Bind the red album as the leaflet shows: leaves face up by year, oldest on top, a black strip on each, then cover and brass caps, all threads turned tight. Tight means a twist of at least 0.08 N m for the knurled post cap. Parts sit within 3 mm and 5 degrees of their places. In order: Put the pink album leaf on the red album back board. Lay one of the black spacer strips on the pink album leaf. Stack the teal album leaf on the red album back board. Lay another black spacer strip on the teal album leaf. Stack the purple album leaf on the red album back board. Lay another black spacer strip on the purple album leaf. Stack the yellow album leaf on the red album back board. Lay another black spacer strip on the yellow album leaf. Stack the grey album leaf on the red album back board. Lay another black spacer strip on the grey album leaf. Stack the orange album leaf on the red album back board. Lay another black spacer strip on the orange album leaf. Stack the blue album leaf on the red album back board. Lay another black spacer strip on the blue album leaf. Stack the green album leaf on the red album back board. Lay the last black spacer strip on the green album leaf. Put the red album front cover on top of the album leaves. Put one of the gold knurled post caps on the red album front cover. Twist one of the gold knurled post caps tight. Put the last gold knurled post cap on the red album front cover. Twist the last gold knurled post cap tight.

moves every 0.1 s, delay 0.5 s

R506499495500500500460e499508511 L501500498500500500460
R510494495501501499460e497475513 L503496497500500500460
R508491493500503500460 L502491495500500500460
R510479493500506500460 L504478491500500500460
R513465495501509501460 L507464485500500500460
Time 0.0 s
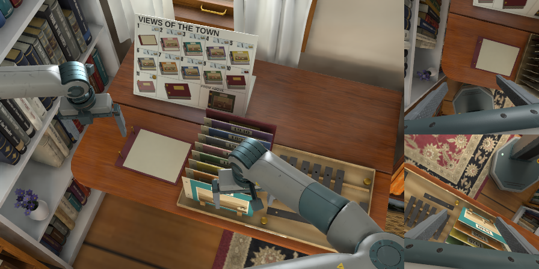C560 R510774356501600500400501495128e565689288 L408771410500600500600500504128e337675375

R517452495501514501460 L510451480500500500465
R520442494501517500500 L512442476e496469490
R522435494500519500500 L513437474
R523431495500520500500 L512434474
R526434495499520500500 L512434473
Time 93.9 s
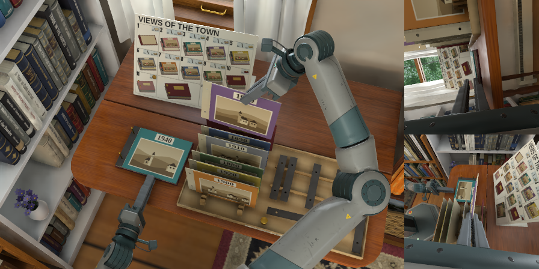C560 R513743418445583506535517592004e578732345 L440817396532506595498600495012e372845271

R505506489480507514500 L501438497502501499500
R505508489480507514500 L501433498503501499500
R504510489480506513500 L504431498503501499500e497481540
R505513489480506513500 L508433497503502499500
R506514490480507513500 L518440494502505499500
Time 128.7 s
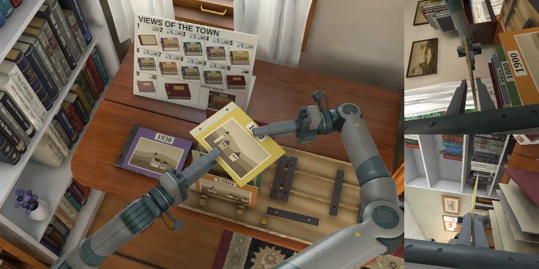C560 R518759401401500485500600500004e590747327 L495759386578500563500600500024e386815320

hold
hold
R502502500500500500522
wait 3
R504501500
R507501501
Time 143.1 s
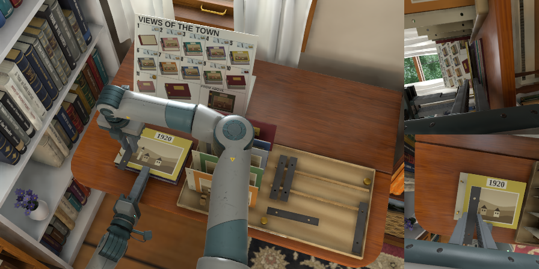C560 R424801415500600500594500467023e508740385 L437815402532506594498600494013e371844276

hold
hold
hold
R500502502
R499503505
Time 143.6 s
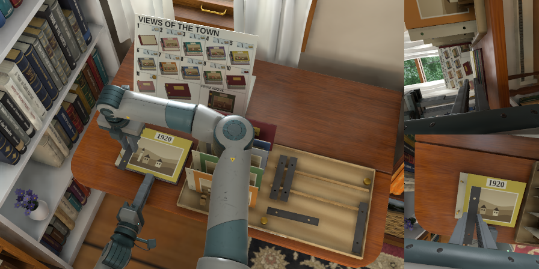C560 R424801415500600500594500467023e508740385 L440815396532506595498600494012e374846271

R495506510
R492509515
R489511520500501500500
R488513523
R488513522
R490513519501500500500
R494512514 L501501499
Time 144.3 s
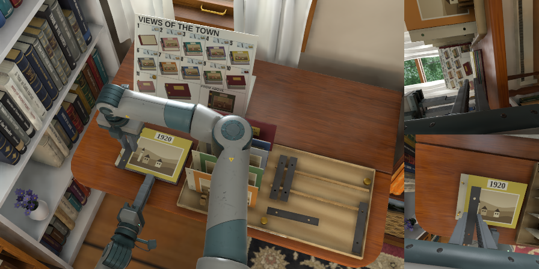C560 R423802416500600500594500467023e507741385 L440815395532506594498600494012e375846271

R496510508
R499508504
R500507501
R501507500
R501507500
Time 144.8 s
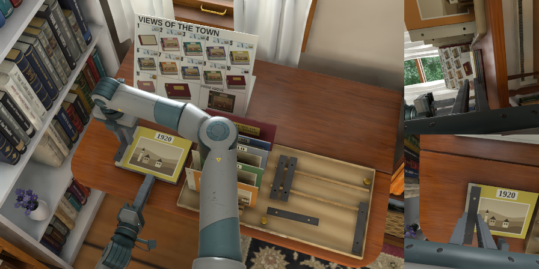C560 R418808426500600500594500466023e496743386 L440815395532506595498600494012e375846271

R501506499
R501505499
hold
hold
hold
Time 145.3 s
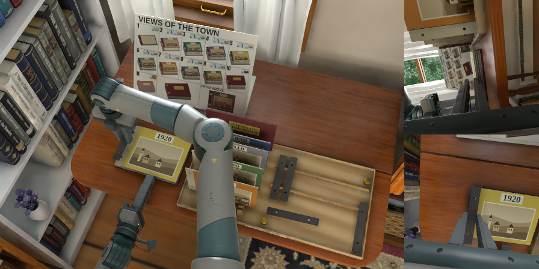C560 R417810428500600500594500466023e495745386 L440815395532506594498600494012e374846270

R502502499
R502504499
R502507499
R501510499
R501512500
R501512500
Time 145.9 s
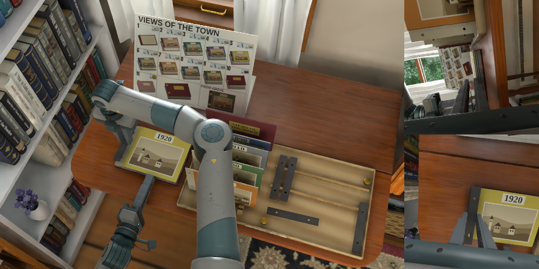C560 R417812428500600500594500466023e495746386 L440815395532506594498600494012e374846270

R501510500
R501508499500500500510
R501505499500500500506
hold
hold
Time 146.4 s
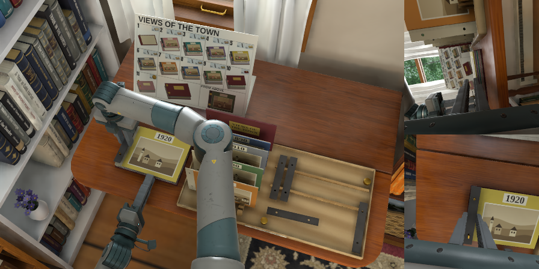C560 R417815428500600500594500466023e495747386 L440815395532506594498600494012e374846270

hold
hold
hold
R502498499
R503494499
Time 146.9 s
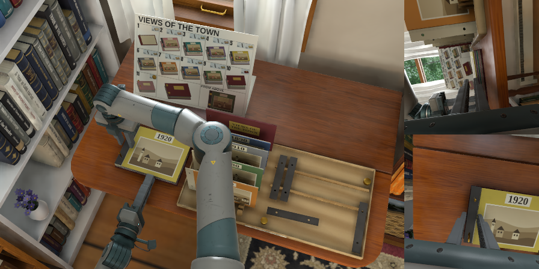C560 R417818428500600500594500466029e495749386 L440815395532506594498600494012e374846270

R505488499501498500500
R509482499501496501500
R515475499503493502500
R521470499504489502500
R529466498505485503500
R535464497505482503500
R540462497506479503500
R542463496507478503490e538480493
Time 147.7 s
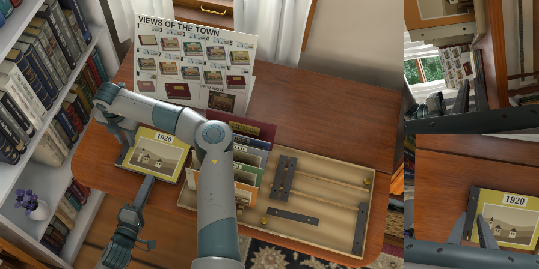C560 R418814428500600501595500468029e497747386 L440815395532506594498600494012e374846270

R543463496507477504500e539480491
R544463496507477504500
R544463496507476504500
R544465495507476504500 L501501500
R544468494507477504500
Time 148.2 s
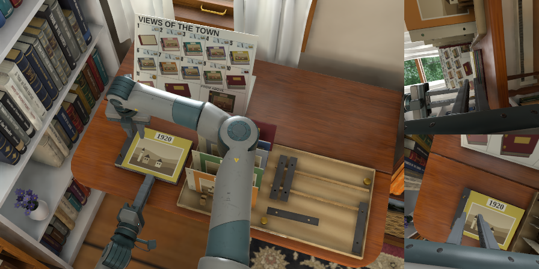C560 R430800427495600508599505490029e513740384 L440815395532506594498600494012e374846270

R545472493507477504500
R547478491507477504500
R549483489507476504500
R551490487507476504500
R553496485507476504500
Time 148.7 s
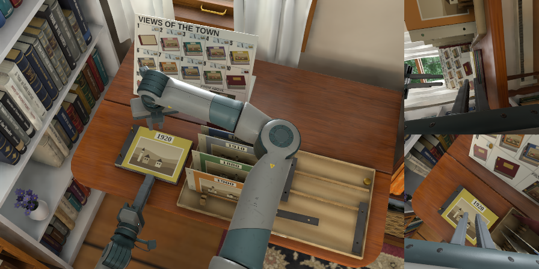C560 R448784425486598517596510525019e537734377 L440815395532506594498600494012e374846271

R554501484507477504500
R554503483507477504500
R554503482507477504500
R554504482507476504500
R551503483507477504500
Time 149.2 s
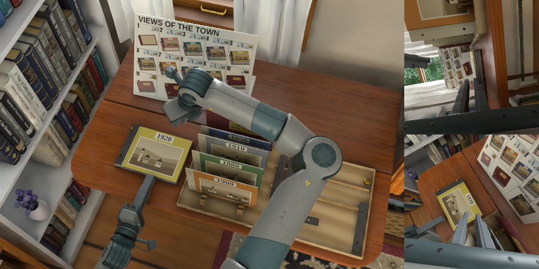C560 R467774421474594520581510557019e559735364 L440815395532506594498600494012e374846271

R548504483507479504500
R541503486506482503500
R534503488505485502500
R524502492503489502500
R517502495502493501500
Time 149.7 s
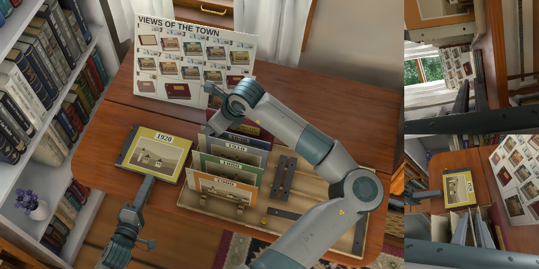C560 R489774413462590520557506582019e579740344 L440815395532506594498600494012e374846271

R510502497
hold
hold
hold
hold
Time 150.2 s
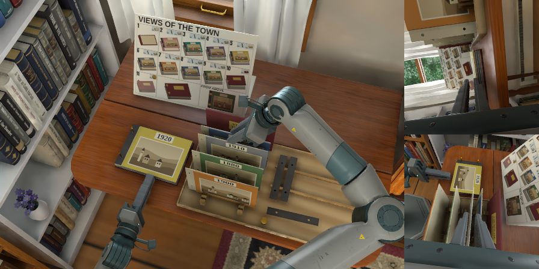C560 R505775407454587517534500594019e589741329 L440815395532506594498600494012e374846271

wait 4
R501506500
R501511500
R501520499
R502527499
R502531499
R502530500
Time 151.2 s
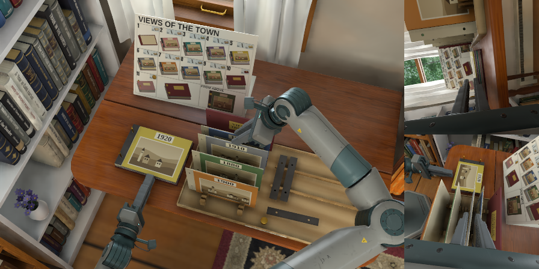C560 R507775406453587516531499595019e590741328 L440815395532506594498600494012e374846271

R501525500
R501518500
R501510500
R501505500
hold
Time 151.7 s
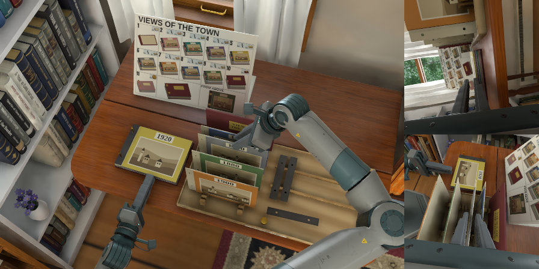C560 R508783406453587516531500595019e590742326 L440815395532506594498600494012e374846271

hold
R502502499500500500481
hold
hold
hold
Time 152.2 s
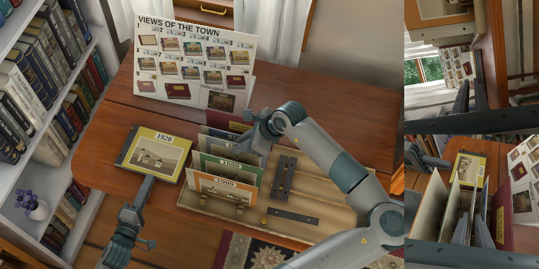C560 R507790407453587516531499595019e590743326 L440815395532506594498600494012e374846271

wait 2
R501498500
R501494500
R501484500
R501473500
R501460500
R501448500e489490518
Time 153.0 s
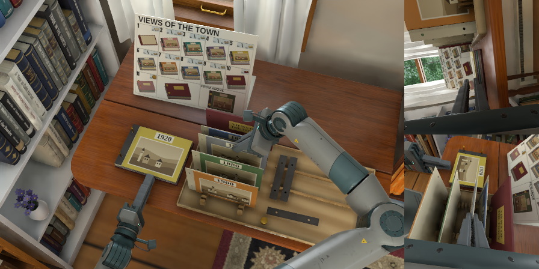C560 R508790406453587516532499595004e591743326 L440815395532506594498600494012e374846271

R501439500e486487522
R501434499
R501434499499500501500
R502437499498500502500
R503446498495501504500
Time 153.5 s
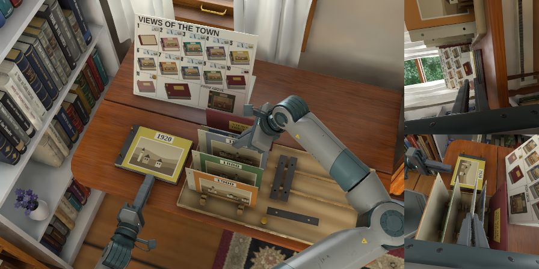C560 R507780406453587516532499595004e590741327 L440815395532506594498600494012e374846270

R504457497493502505500
R504473497489504508500
R505485496485505510500 L501501499500500500512
R505496496483506512500 L501499499
R506502495481506513500 L501495498
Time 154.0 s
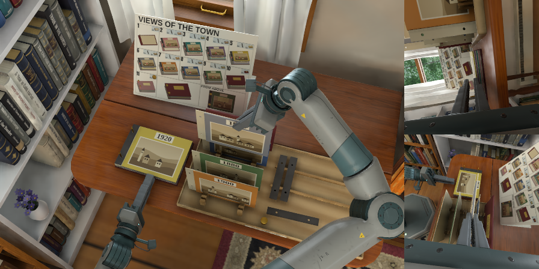C560 R508752406452586515532501595004e585736335 L440815395532506595498600494012e374846271

R506504495481507513500 L500486497
R507505495480507513500 L500476496501500500500
R507505496480507513500 L500463496e491495514
R507505496480507513500 L501452496502500500500
R507507496480507513500 L501441497502500499500
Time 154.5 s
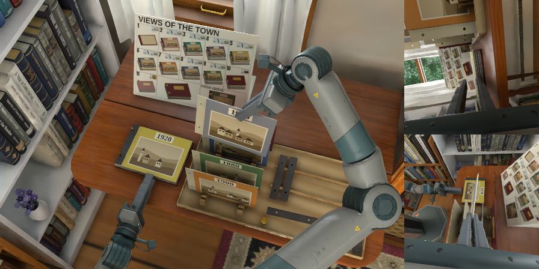C560 R509742405443582504536520591004e583735338 L440815395532506594498600494024e374846270

R507508496480507513500 L501435498503500499500
R507510497480507514500 L505433497503502499500
R507512497480507514500 L511436496503503499500
R507514497480506514500 L520443493503506499500
R508515498480506513500 L531451489502510499500
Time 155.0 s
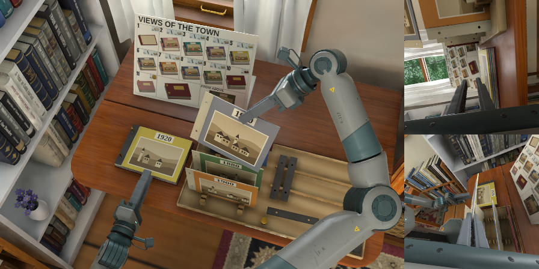C560 R511744403427568489537552577004e584738337 L440803394532505595498600495024e374844275

R508516498480507513500 L544462485501515500500
R508516499480507513500 L556470481501519500500e495481529
R508516499480507513500 L565479477501522500500e496482526
R508515499480507513500 L569484476500523500500
R509515499481507513500 L567488478500523500500
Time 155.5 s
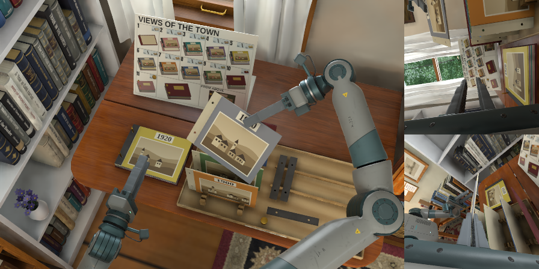C560 R513748401413544480529581552004e586742333 L444774392537501593500600499024e377835296

R509515500481507513500 L561490482500521500500
R508513500484506511500 L551493487500518500500
R506512500486504509500 L540495492500514500500
R505508500490503507500 L527497496500510500500
R504506500493502505500 L517499499
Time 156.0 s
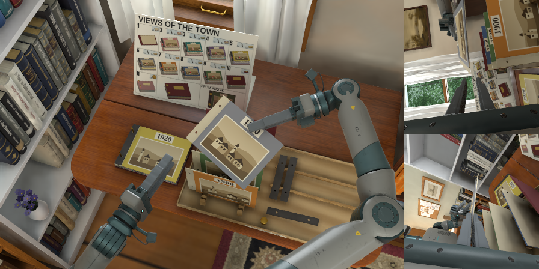C560 R516755401404520480515596523004e589745329 L468762383561500579500600500024e381827308

L509500501500503500500
hold
hold
hold
L501501499
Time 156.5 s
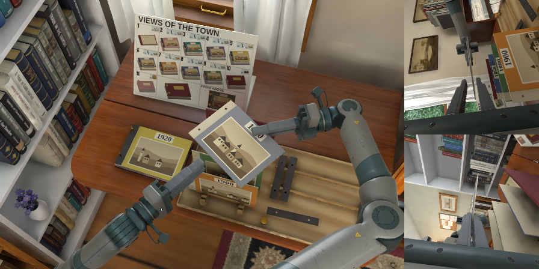C560 R518759401401503484502600503004e590747328 L485759378576500565500600500024e381821315

hold
L502501500
L504501502
L509501506
L514501510e501498502
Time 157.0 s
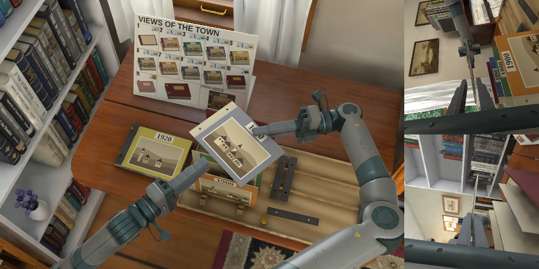C560 R518759401401500485500600500004e590747327 L487759379578500563500600500024e381820316

L518501514
L520501515
L518501514
L514502510
L509501506
hold
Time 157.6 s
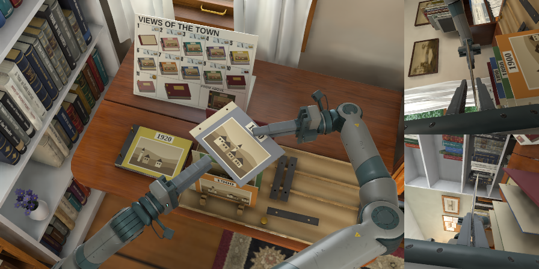C560 R518759401401500485500600500004e590747327 L489759381578500563500600500024e383819317

hold
hold
L501502500500500500476
hold
hold
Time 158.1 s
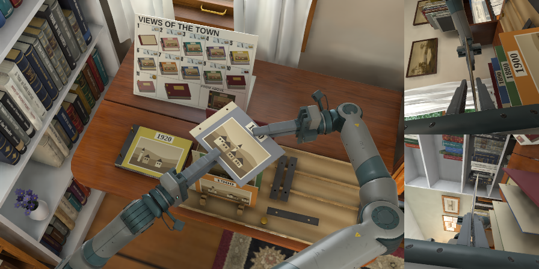C560 R518759401401500485500600500004e590747327 L495759385578500563500600500024e388817319

hold
hold
hold
hold
hold
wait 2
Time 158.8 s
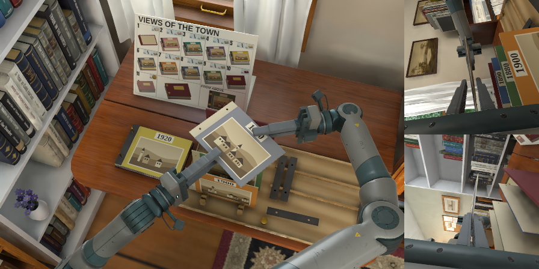C560 R518759401401500485500600500004e590747327 L495759386578500563500600500014e388816319

R502502500500500500522
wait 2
L502500499
R503501500
R506501500
R512502501 L500501500
R518503501501499500500 L497502501500499500500
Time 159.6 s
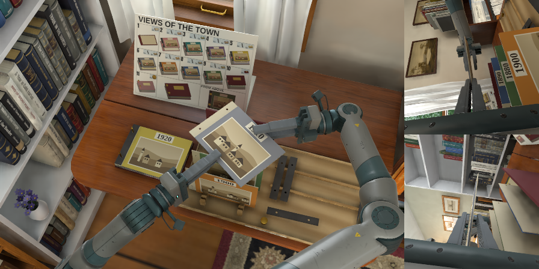C560 R518759401401500485500600500026e590747327 L495759386578500563500600500004e388816319

R523504499502498498500 L491503503500497500500
R526505496504497496500 L484504506500494500500
R526507492506495493500 L475505508501492500500
R525510487508493491500 L466506511501490500500e484515485
R521513481511491488500 L457507514500487500500e483517482
R517515477513489486500 L449509516500484499500
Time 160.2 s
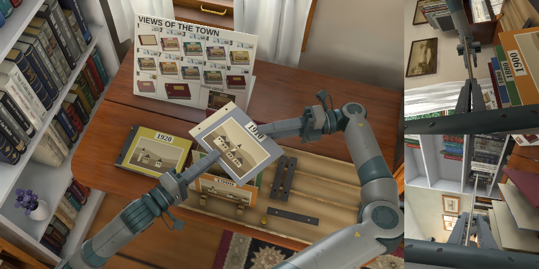C560 R522760401401500485500600501026e590747327 L494759386577500563500600500004e388816319

R514515474514488485500 L443510518500482500500
R512516473515488484500 L440511518501482500500
R512516473515488484500 L440512518501482500500
R512516473515487484500 L442514517500482500500
R513516473515487484500 L447518516500483500500
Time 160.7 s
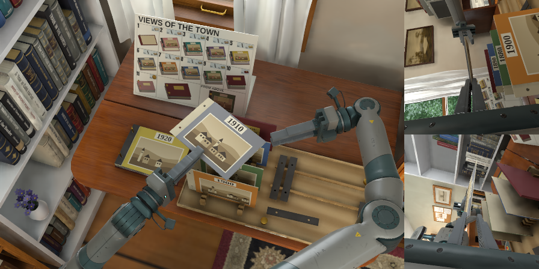C560 R532763395404517476514598515026e590746327 L479762392566500575500600500004e385822313

R513516474515488484500 L454523514500486500500e487519474
R514516474515488484500 L463531511500488500500e487521470
R514516474515488483500 L472538508501491500500e487521467
R514516475515488483500 L480546505501493500500e487521464
R514515475515488484500e507498481 L489552503e487521462
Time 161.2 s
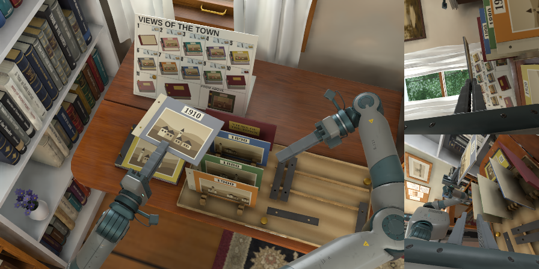C560 R536770383417545467532587539026e593743321 L454767400545500589500600500004e380829305

R513515476514488484500 L495554501e489519462
R514515476514488484500 L499554500
R514517478514488484500 L501549499
R513521480515488484500 L501543499
R512527484515488485500 L502535499
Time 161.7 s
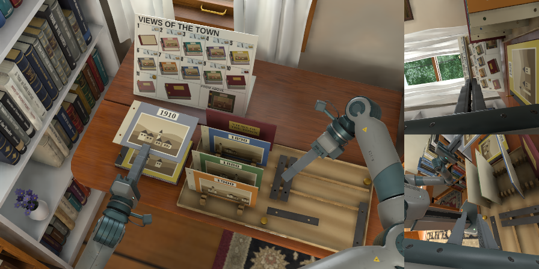C560 R541775373436569466542568560026e596740313 L442781404533499594500600501004e378836295

R511534488514488485500 L501527499
R509542492514488485500 L502519499
R508549497514488485500e501500494 L501511499
R507553500514489485500e501502496 L501507500
R506553502513489486500
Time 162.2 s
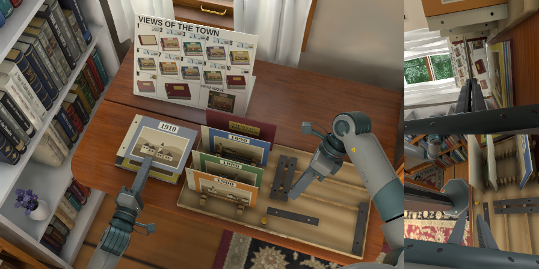C560 R546782364460588474543543579026e599739302 L441801404533499595500600501004e378842281

R505549502512491488500 L502501500500500500500
R504541502510492490500
R503531501508494493500
R502522501505496495500
R502514501503497497500
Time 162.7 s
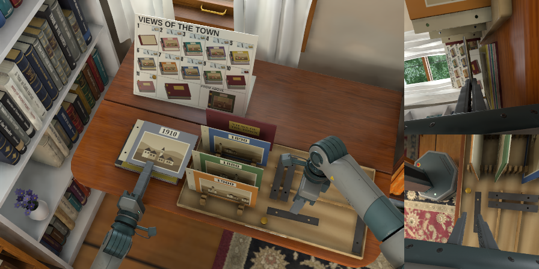C560 R549801361486598488535517592026e600738294 L441808404533499595500600501004e378844277

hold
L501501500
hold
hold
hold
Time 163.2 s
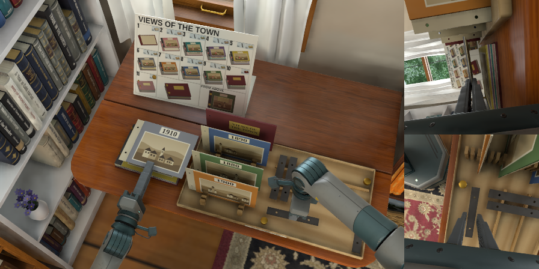C560 R550815362499600499527501596026e600738293 L441808404533500595500600500004e378844277

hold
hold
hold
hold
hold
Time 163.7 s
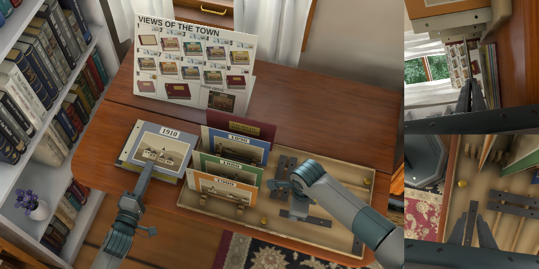C560 R550816362500600499526500597026e600738293 L441808404533500595500600500004e378844277

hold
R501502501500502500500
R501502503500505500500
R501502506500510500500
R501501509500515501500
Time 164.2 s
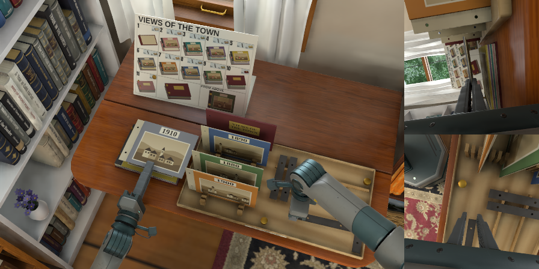C560 R550816362500600499526500597026e600738293 L441808404533500595500600500004e378844277

R501501512501519501500
R501500515501522500500
R501500516500524500500
R501500517500525500500
R501501516500525500500
R501501516500525500500
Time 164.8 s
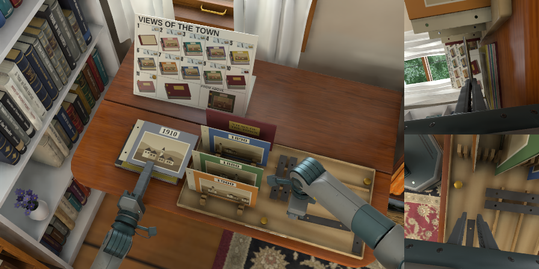C560 R550816364500600499538501592026e600738295 L441808404533500595500600500004e378844277

R501501516500525500500
R501501517500525500500
R501501516501525500500
R501500516501525500500
R500500516501524500500
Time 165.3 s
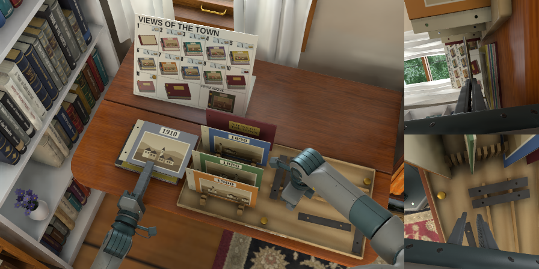C560 R550816371500600500565500576026e599739300 L441808404533500595500600500004e378844277

R501500517500524500500
R501501516500525500500
R501501516500525501500
R501500516500525501500
R501500517500525500500
